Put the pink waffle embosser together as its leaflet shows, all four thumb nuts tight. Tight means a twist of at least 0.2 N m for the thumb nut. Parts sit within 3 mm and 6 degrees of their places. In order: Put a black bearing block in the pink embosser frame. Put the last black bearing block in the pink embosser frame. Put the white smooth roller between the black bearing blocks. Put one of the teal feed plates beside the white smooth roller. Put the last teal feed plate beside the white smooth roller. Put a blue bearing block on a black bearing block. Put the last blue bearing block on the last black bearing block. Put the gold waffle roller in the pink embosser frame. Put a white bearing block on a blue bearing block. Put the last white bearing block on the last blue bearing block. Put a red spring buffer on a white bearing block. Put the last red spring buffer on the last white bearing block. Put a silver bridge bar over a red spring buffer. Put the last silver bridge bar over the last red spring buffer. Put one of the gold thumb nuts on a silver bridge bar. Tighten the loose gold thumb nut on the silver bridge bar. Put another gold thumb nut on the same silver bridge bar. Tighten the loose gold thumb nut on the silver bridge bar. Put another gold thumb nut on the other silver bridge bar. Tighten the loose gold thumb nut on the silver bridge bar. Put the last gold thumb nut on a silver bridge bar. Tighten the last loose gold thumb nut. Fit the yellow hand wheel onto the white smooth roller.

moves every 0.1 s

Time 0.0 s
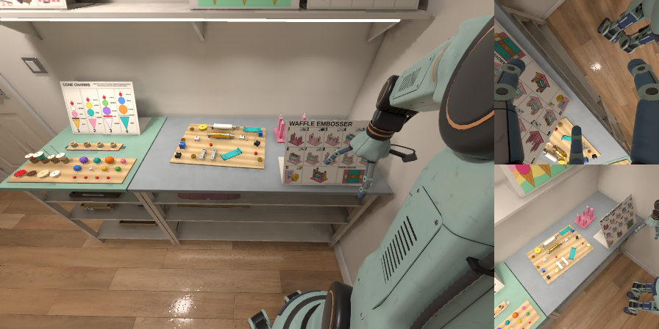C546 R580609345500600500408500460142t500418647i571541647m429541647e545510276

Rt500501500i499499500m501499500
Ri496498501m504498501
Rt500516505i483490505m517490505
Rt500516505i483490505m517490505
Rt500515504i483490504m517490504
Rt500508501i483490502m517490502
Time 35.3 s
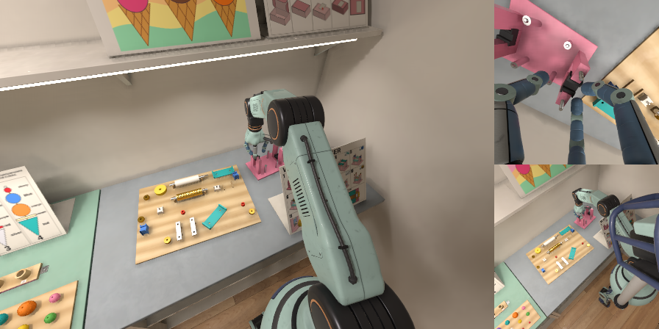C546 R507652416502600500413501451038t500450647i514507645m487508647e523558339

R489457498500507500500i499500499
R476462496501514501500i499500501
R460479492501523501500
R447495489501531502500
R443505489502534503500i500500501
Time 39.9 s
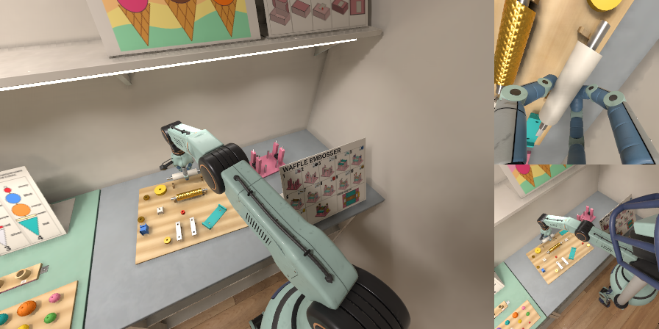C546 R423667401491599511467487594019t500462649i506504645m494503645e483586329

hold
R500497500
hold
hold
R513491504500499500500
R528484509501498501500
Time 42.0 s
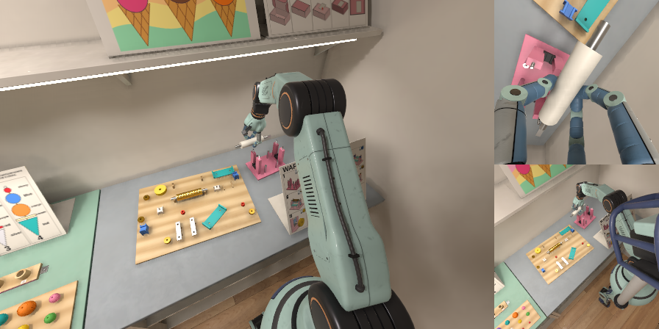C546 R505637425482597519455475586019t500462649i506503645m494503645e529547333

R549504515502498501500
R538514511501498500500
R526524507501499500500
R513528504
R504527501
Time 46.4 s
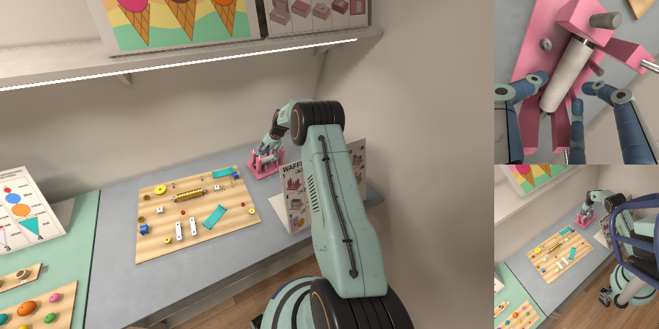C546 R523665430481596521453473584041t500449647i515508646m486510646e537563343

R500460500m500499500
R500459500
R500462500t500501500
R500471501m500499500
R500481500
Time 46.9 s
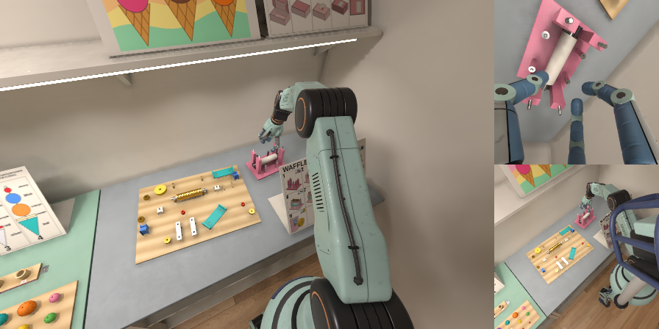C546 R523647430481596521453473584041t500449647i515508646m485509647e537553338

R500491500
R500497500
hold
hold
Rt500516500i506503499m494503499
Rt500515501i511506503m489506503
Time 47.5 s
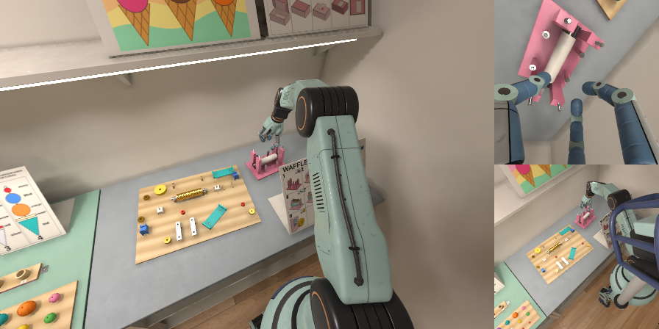C546 R523645430481596521453473584039t500452647i515509646m484509646e537552337

Rt500515500i513508504m487508504
Rt500513499i513508503m487508503
Ri513508502m486508502
Ri514508502m486508502
Rt500502500i514508501m486508501
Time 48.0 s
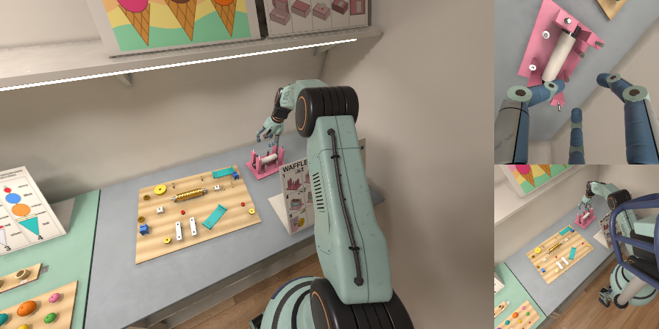C546 R523645430481596521453473584059t500473646i537522651m462522651e537552337

Ri514508500m486508500
Ri514508499m486508499
Ri514508498m486508498
Ri514508498m486508498
Ri512507497m488507497
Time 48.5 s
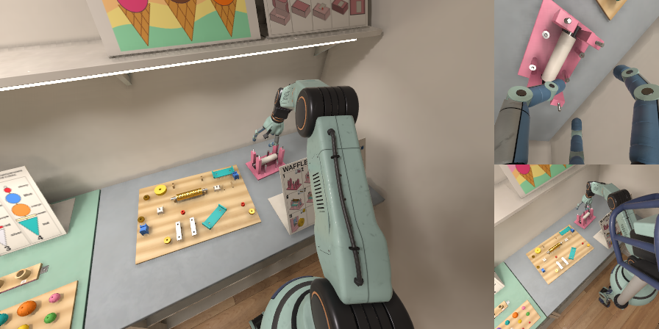C546 R523645430481596521453473584091t500473647i557533650m442534650e537552337

R499498500i510506498m489506498
R493489496500501499500i508505498m491505498
R483482490498502498500i506503499m493504498
R468485481496503497500i505503499m495503498
R456494475494504496500i505503499
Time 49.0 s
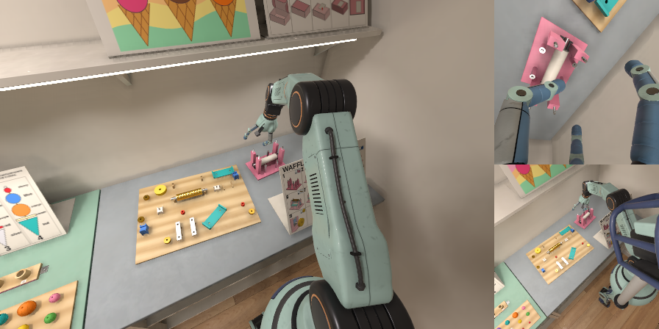C546 R516640426484597518454476586107t500474647i568539647m431540647e533547334

R451498472493505496500
R449500471493505496500
R450503470494505495500
R451508471494504495500
R453516472494504496500
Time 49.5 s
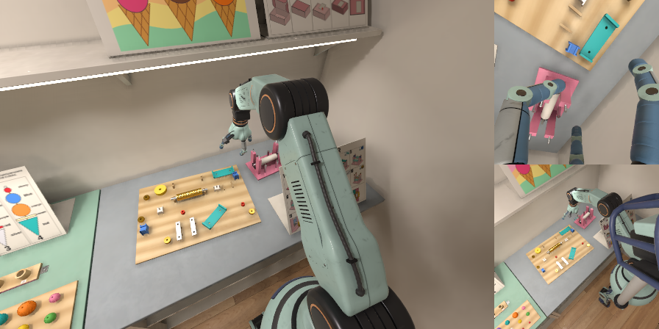C546 R487642409495600507462491592111t500474647i571541647m430541646e518545329

R457525475494504496500
R465536480495504497500
R475544485497503498500
R484545490498502499500
R490539494
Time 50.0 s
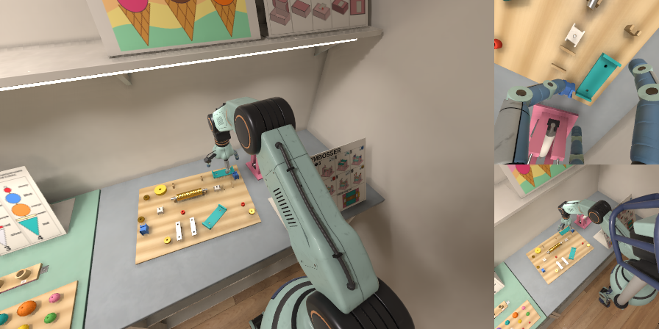C546 R472663400500600500467500594111t500474647i571541647m430541646e506556332

R496528497
R499518498500500500500
R500509500
hold
R500500500
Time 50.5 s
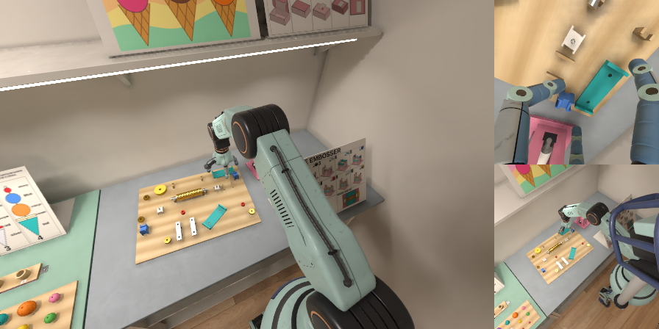C546 R471669399500600500467500594111t500474647i571541647m430541646e504561334

hold
R500501500t500501499
R500508499
R500515498
R499519499
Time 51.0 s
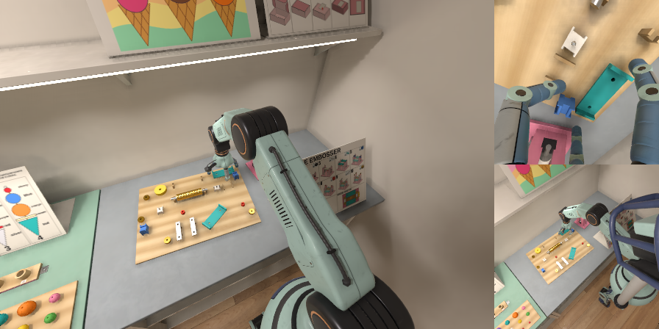C546 R471674399500600500467500594110t500475646i571541647m430541646e503563334

R499518500
R500516500
R500511500
hold
R500501499
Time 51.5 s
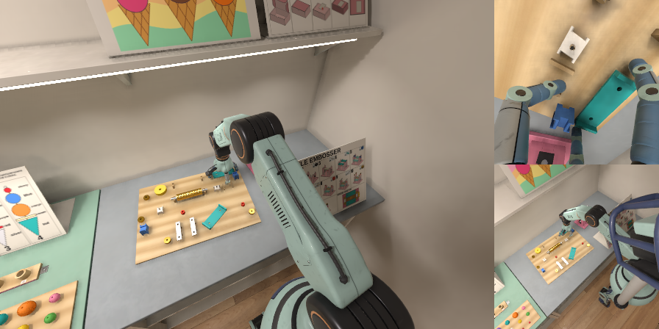C546 R471680399500600500467500594110t500475646i571541647m430541646e502567336

hold
R500500500
Ri501500498m501499499
Ri494496502m508495503
Ri493496502m509495503
Ri491495503m510495503
Ri493496502
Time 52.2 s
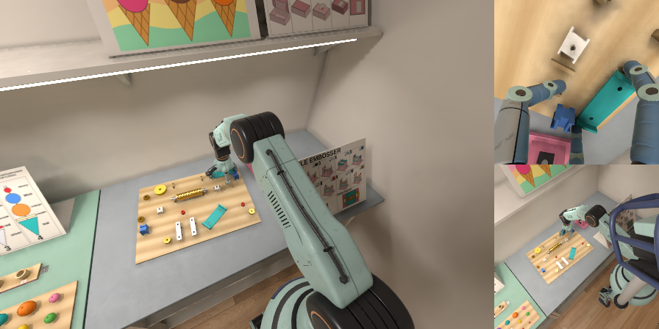C546 R471680399500600500467500594099t500475646i565538648m438536649e502567336

Ri494497501m505497500
Ri492496502m506497501
Rt500499501i492497502m507497501
hold
hold
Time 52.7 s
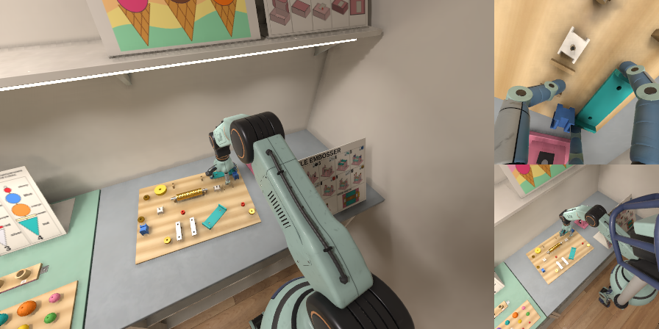C546 R471680399500600500467500594096t500474646i563535649m439533649e502567336

R500493500i494499501m507499501
R500484500
R500475500
R500471500
R500476500
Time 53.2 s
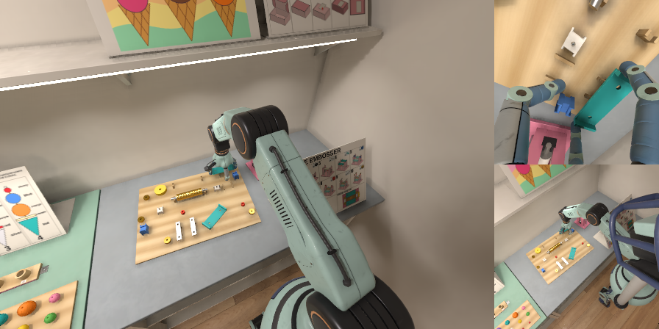C546 R471670399500600500467500594096t500474647i563535649m439533648e504561333

R500483500
R500492500
hold
hold
R506487501
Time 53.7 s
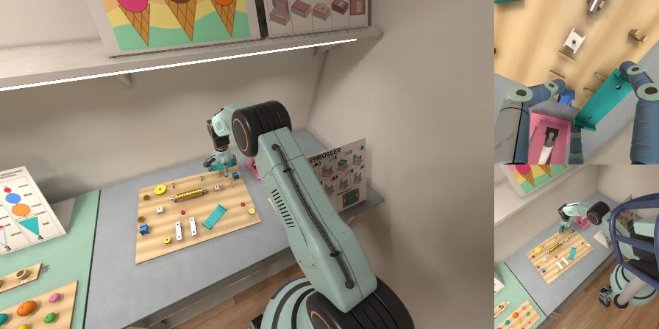C546 R471666399500600500467500594096t500474647i563535649m439533648e504559332

R513472502500499500500
R522461503501498501500
R530456504501498501500
R539458505501497500500
R546465506501496500500
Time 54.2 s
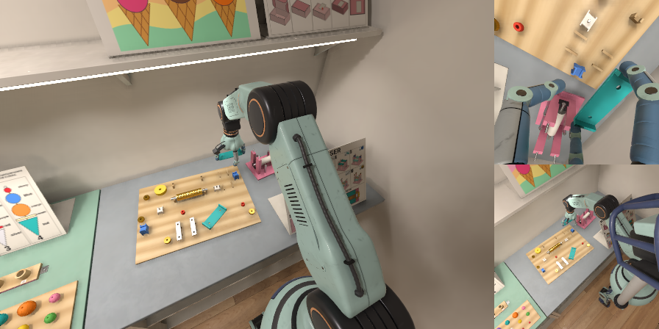C546 R482648400499600502464498593096t500474647i563535648m439533648e514545327

R551476507501495501500
R555485508501495501500
R557493508501496500500
R559498508502495500500
R558501508502495500500
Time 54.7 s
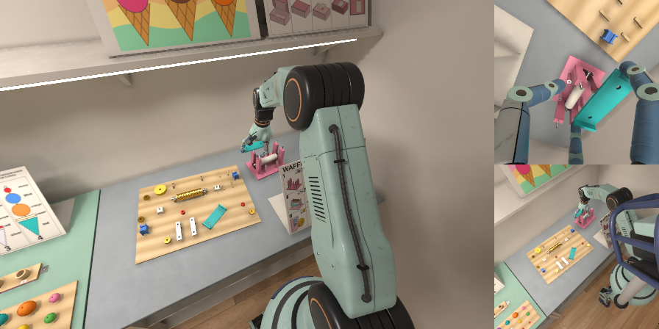C546 R511639404497600504456495590096t500474647i563535648m439533648e529537325

R555503507502496500500
R545512505502496500500
R531522503501497500500
R516527502
R506527501
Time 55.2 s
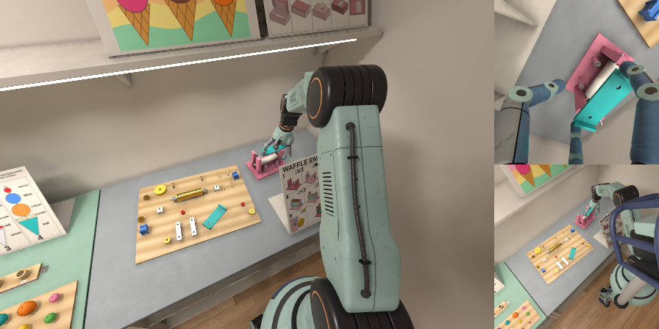C546 R535647406495600507450492586096t500474647i563535649m439533648e538540328

R501526500
R500525500
R499525500
R499525500
R500521500
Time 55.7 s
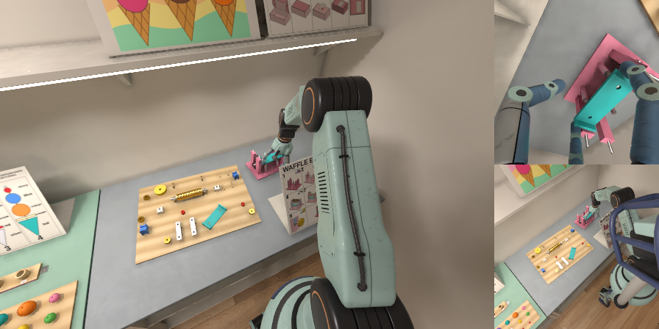C546 R536659407496600507450492586096t500474647i563535649m439533648e538546334

R500516499
R500509499
hold
hold
hold
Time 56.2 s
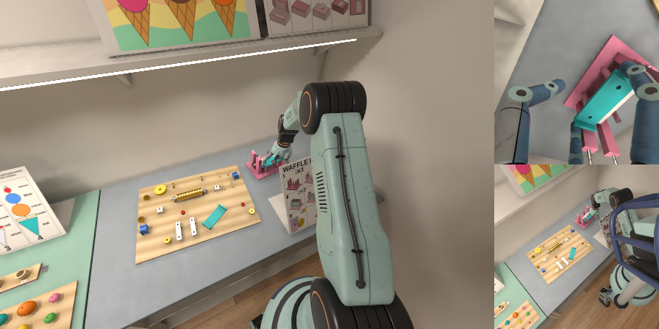C546 R536665406496600507450492586096t500474647i563535649m439533648e538549335

R500503500
R501506500500499501500
R501508500
R501507500
R500504499
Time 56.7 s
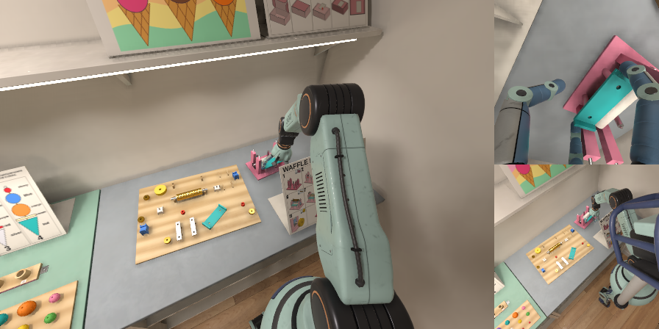C546 R536668406495600507449492586096t500474647i563535648m439533648e539550336

hold
hold
R500500500
Ri501501501m499501501
Ri500500501m500500501
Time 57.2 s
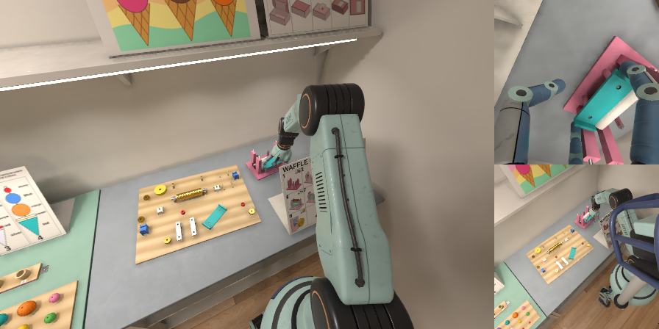C546 R536669406495600507449492586098t500474647i564535649m438534649e539550336

Ri498499502m501499502
Ri500500501m501500501
Rm500501501
Ri504503499m497503500
Ri505504498m495504498
Ri503502498m495503498
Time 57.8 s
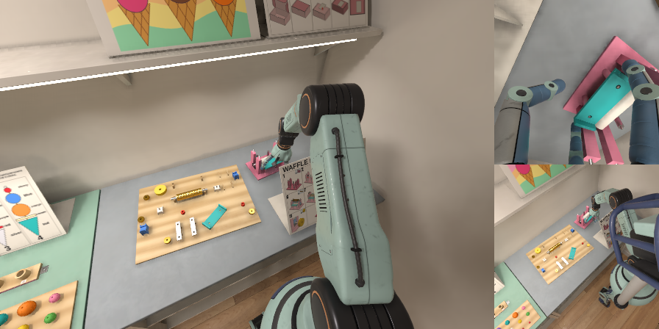C546 R536669406495600507449491586102t500474647i567537649m435536649e539550336

Ri502502498m497502498
hold
Ri500501499m500501499
Ri499500499m500501499
Rm500501499
R500498500
R500489500
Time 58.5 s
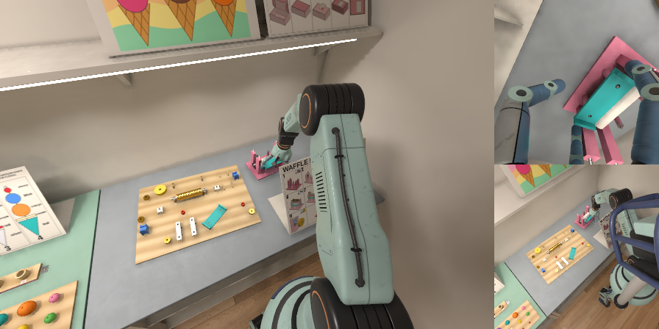C546 R536668406495600507449492586105t500474647i568538647m432539647e539550336

R501478499
R501469498
R501465498
R501466499
R501469499
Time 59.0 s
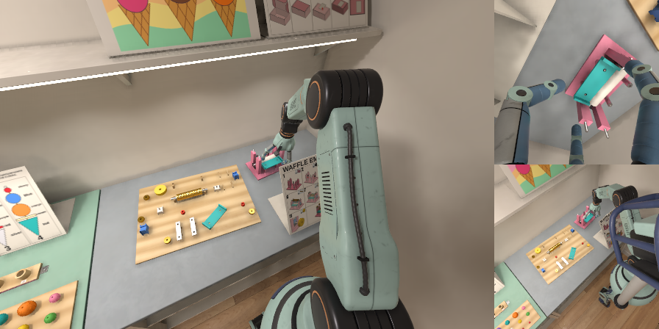C546 R536651405495600507449491586105t500474647i568539646m432539647e539541330

R501477499
R501485499
R501493500
R500498500
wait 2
R500500500i500500501m499501501
hold
Ri500501501m499501500
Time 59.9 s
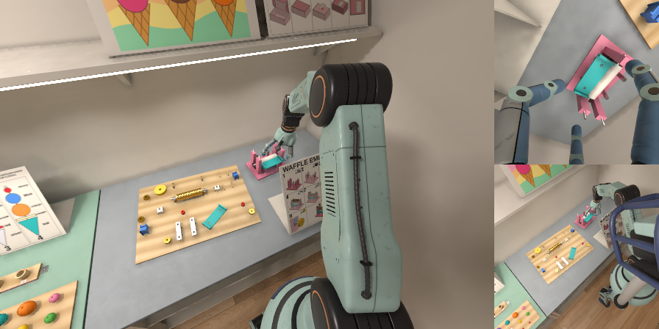C546 R536645405495600507449491586107t500474647i568539647m431540647e539538327

Ri502502500m498501500
Ri503502499m498501499
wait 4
R493489493499499499500
R484480484499497498500
R471485471498495497500
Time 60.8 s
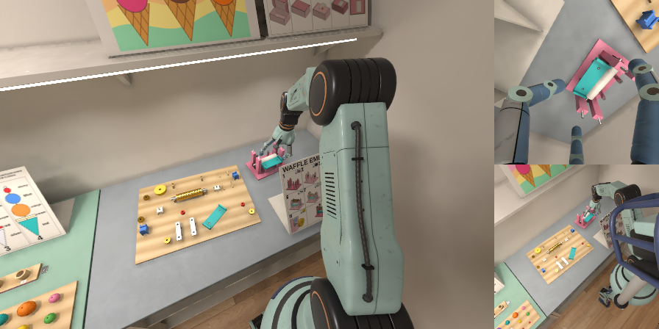C546 R533641401496600506447493585111t500474647i571541646m429541646e537534323

R461496461497492496500
R457502458496491495500
R457506457496491495500
R456510457496492496500
R457514457495492496500
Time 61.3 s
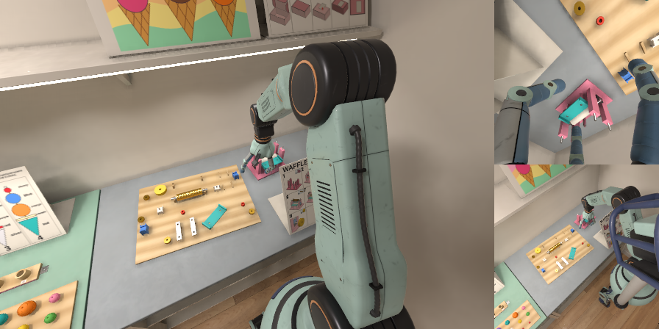C546 R511642379504600500435503576111t500474647i571541646m429541646e526527313

R459518458495492496500
R459521459495492497500
R459523460495492497500
R460525459495492497500
R461526460495492497500
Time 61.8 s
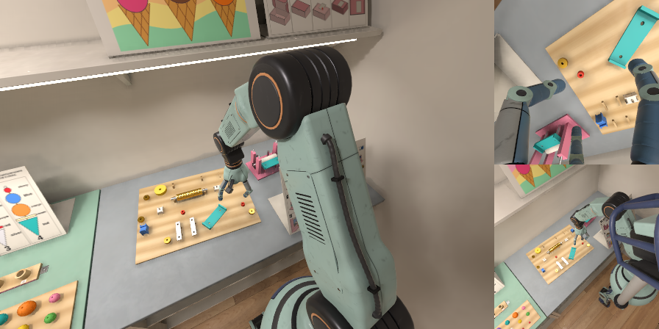C546 R489654357512599493425514564111t500474647i571541646m429541646e511529310

R462527461495492497500
R468529468496494498500
R476530476497495499500
R487525486
R495518495
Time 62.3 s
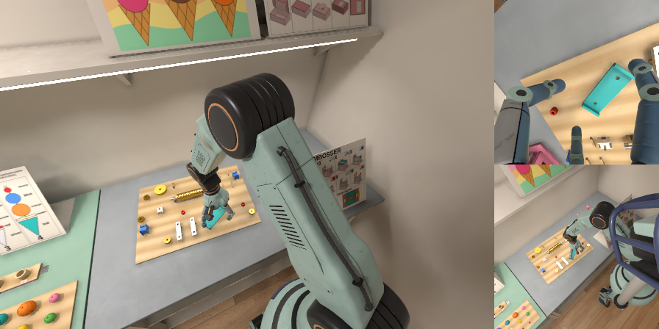C546 R474669341518598489419521555111t500474647i571541646m429541646e497538311

R499510499
hold
hold
R500500500
R500502500t500501499
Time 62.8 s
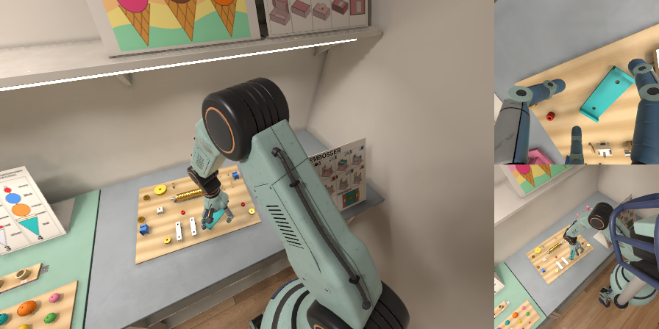C546 R473671341517598489419520555111t500474647i571541646m429541646e496539312

R500511500
R500519501
R500520501
R499515500
R500508500500500500500
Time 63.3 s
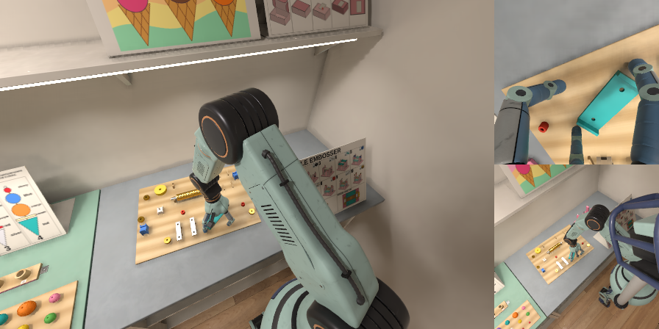C546 R473680341517598488419521555110t500475646i571541646m429541646e493545315

R500503500
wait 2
Ri500500499m500500499
Ri492496503m508496503
Ri492495503m508495503
Ri491495503m509495503
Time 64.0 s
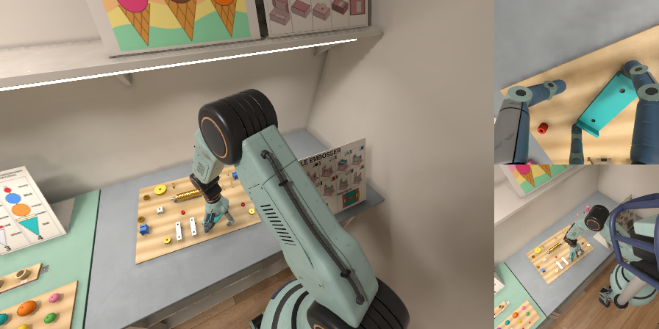C546 R473680341517598488419521555103t500475646i567539648m434538648e493545315

Ri493496502
Ri492496502m505497501
Ri491495502m505497501
Rt500499501i490495502m506497501
Ri491496502m505499501
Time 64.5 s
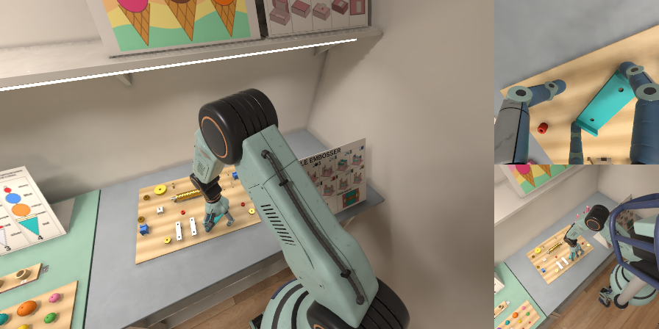C546 R473680341517598488419520555096t500474646i562535649m438534649e493545315

Ri492498502
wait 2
R500493500m506500501
R500485500
R500476500m507499501
R500472500i494499501
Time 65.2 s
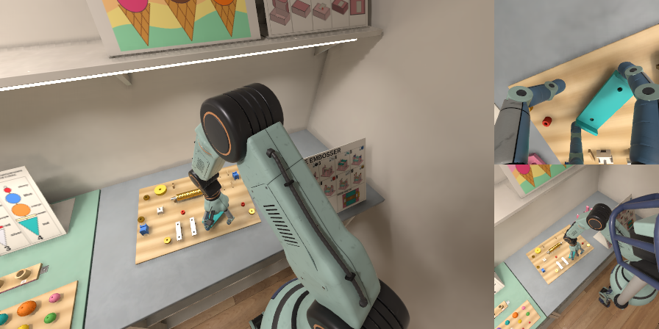C546 R473674341517598488419521555096t500474647i561534649m437535649e495541313

R500475500
R500483500
R500492500
Ri493500501
R500500500
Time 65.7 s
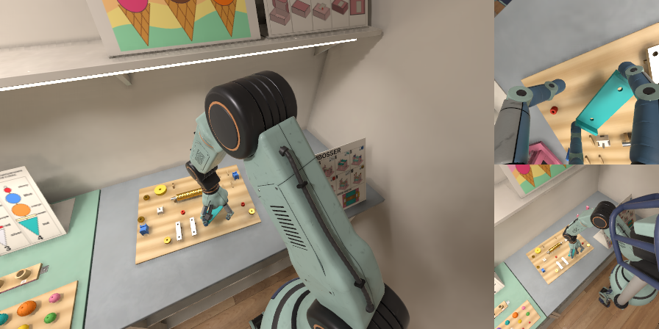C546 R473666341517598488419521555096t500474647i562535649m438535649e498536310

hold
hold
B500496500
B501489500
B501481500
B502474500
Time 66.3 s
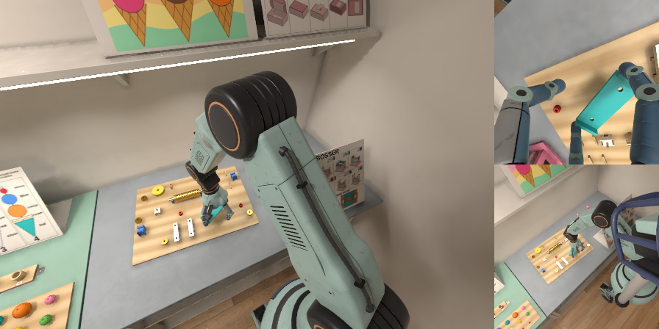C546 R474666341517598488419521555096t500474647i562535649m438535649e499536310

B502470500
B502469500
B502470499
B502472499
B502477500
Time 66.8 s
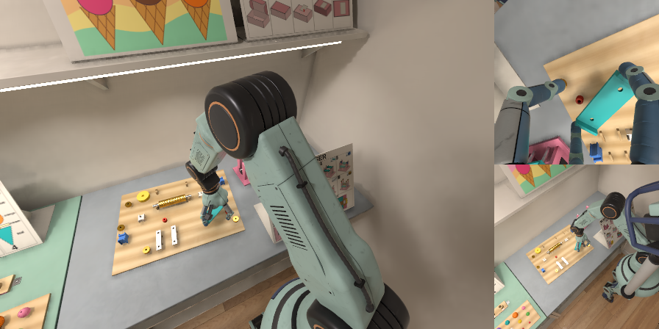C546 R473666341517598488419521555096t500474647i562535649m438535649e498536310

B502484500
B501492500
hold
hold
hold
